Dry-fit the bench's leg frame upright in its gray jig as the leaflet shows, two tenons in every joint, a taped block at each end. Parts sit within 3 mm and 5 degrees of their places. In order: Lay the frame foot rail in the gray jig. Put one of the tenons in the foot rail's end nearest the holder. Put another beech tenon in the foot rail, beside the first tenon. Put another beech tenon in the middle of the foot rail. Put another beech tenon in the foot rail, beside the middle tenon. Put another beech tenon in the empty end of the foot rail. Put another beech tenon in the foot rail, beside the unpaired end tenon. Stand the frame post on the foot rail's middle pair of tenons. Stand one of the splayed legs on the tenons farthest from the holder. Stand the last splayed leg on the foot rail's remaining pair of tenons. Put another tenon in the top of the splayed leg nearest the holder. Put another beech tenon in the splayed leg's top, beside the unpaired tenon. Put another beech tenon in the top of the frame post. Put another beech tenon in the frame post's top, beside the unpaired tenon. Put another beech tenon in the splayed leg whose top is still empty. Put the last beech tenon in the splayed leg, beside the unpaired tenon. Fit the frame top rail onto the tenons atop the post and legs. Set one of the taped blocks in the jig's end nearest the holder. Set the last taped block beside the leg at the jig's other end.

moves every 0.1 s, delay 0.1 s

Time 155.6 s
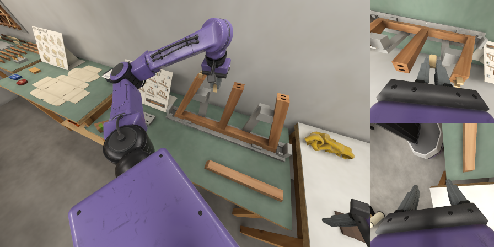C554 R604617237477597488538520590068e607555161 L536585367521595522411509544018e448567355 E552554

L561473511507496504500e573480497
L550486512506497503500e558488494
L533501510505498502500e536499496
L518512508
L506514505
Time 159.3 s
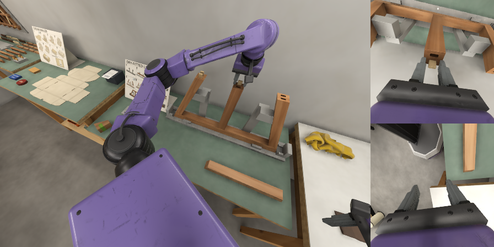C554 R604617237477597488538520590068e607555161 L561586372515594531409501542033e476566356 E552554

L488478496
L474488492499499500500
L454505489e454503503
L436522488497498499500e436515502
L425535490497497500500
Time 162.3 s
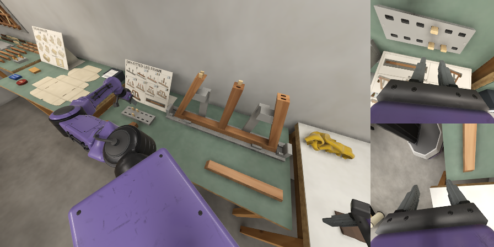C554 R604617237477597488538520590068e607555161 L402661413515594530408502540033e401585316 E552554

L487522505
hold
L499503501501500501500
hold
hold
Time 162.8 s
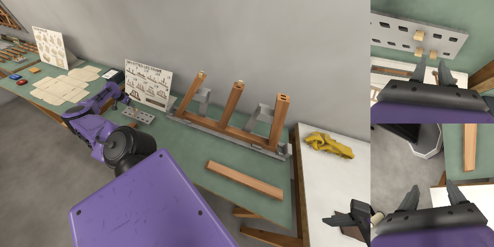C554 R604617237477597488538520590068e607555161 L397668415514594531409500540033e405589320 E552554

hold
hold
L500507500
L500514500
L500521500
L500521501
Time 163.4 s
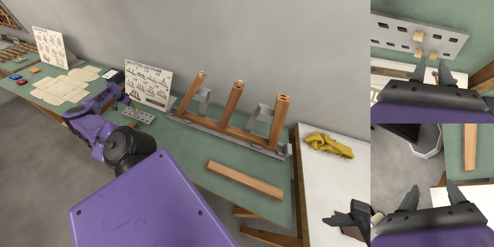C554 R604617237477597488538520590068e607555161 L397670415514594532409500540033e405590321 E552554

L500516501
L500509500501501500467
hold
hold
L500500500500500500500
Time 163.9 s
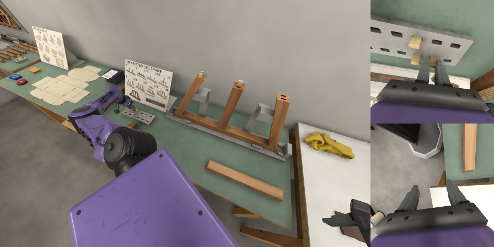C554 R604617237477597488538520590068e607555161 L397676415514594532409500541018e407592322 E552554

L500498500
L500488500
L501475499e491490492
L508462497499501499500e488485487
L518453494499501498500e485483483
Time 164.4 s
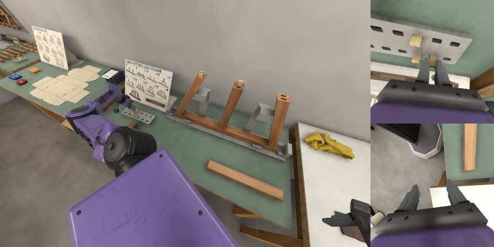C554 R604617237477597488538520590068e607555160 L397673415514594532409500541018e406591321 E552554

L537448489498503496500e484480479
L553447482497504494500e484480476
L566448477497506493500e486482477
L573450472496506492500e488483478
L577453469496506492500e490484480
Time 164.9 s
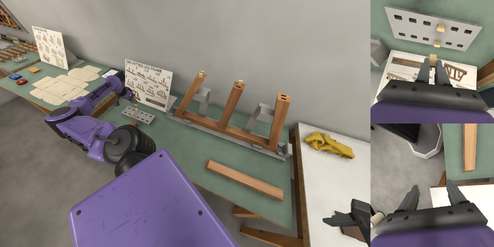C554 R604617237477597488538520590068e607555161 L411654411520593530410505544018e400583313 E552554

L578456466496506493500e492484484
L578458465496505493500e494487487
L578459464496505494500
L578460462496505494500
L579460461497504494500
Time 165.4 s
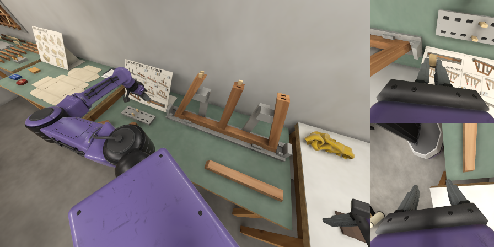C554 R604617237477597488538520590068e607555161 L440637399530592524414515549018e397577307 E552554

L578461461497504495500
L578462461498503496500
L578462461498503497500e506491519
L578462462498502497500
L578461463
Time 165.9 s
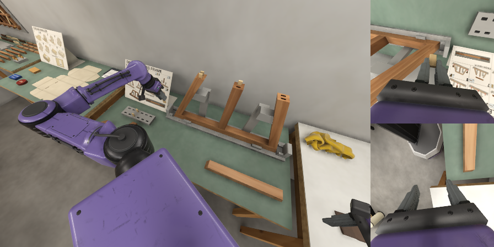C554 R604617237477597488538520590068e607555161 L470622385536591520417520553018e397572309 E552554

L577461465499501499500
L576460467500500500500
L576459469500499501500
L576458472501498502500
L577456475502497504500
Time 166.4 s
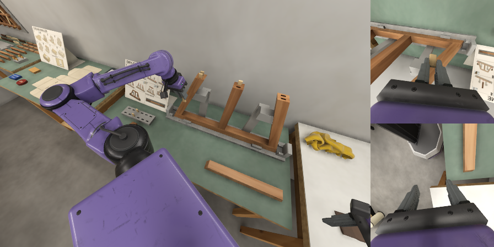C554 R604617237477597488538520590068e607555161 L500606372536591519418521553018e405569325 E552554

L577455480503496505500
L577454484503495505500
L577453490504494506500
L577453494504494507500
L573455499505493508500
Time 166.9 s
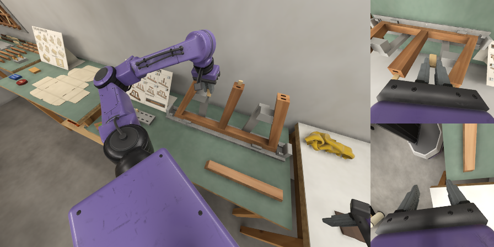C554 R604617237477597488538520590068e607555161 L529589364529593523414515549018e436569350 E552554

L568460503505493508500
L558471507505494508500e579474500
L547483509505495506500e560483496
L531499508503496504500e539494496
L516510506e520502498
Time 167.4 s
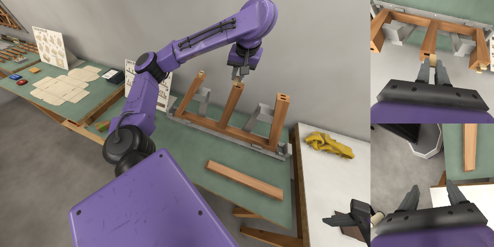C554 R604617237477597488538520590068e607555161 L555575366516594529409502542018e470560356 E552554

L506513504501499501500
L501509502
hold
hold
hold
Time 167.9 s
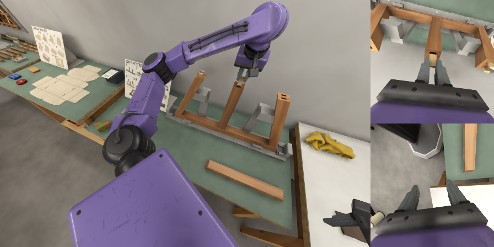C554 R604617237477597488538520590068e607555160 L559577367514594531409500540018e475560355 E552554

hold
hold
L500501500500500499500
L501502500501501499500
L501504500501502499500
L501506500501502499500
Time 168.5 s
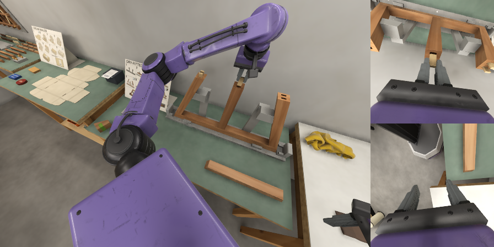C554 R604617237477597488538520590068e607555161 L559578367514594532409500541018e475561355 E552554

L500507501
L500508501
L500508500
L500508500
L500508500
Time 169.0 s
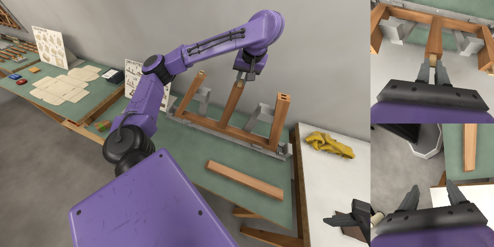C554 R604617237477597488538520590068e607555161 L559581367516593532409501542018e474562356 E552554

L500508500
L500508500
L500508500
L500508500
L500507500
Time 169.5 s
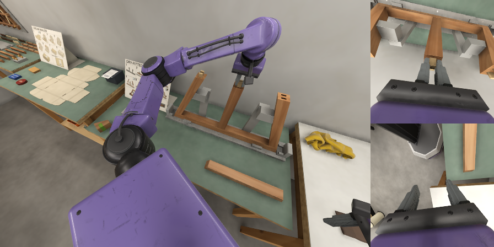C554 R604617237477597488538520590068e607555161 L559584367516593532409501542018e473564356 E552554

hold
hold
hold
L500502500500500500515
hold
hold
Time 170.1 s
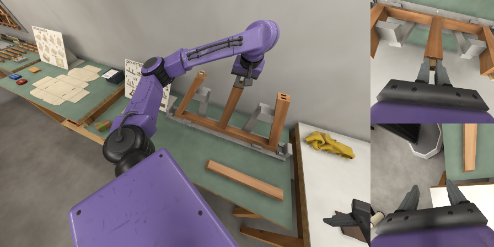C554 R604617237477597488538520590068e607555161 L559585367516593533409501542019e473564356 E552554

hold
hold
L500490500e502499500
L499479500e504493499
L492474499500501500500
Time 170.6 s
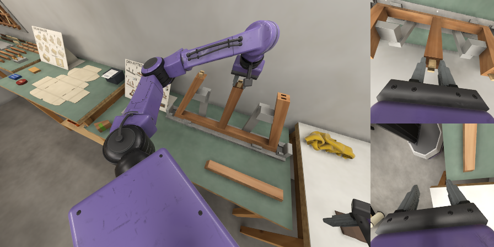C554 R604617237477597488538520590068e607555161 L559585367516593533409501542033e473565356 E552554

L482478497500503501500
L463493497500505501500
L445510497501507502500
L431527499501508502500e429521498
L425539501500508503500e419523491
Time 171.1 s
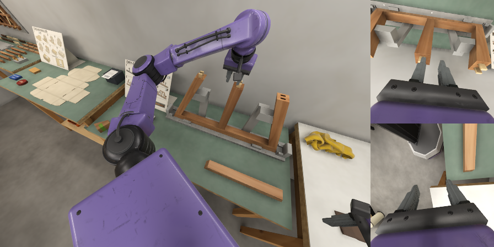C554 R604617237477597488538520590068e607555161 L548581367517593532412499547033e465563357 E552554

L423546503500508503500
L424550505500507503500
L425552507500507503500
L426553509500506502500
L427554511500505502500
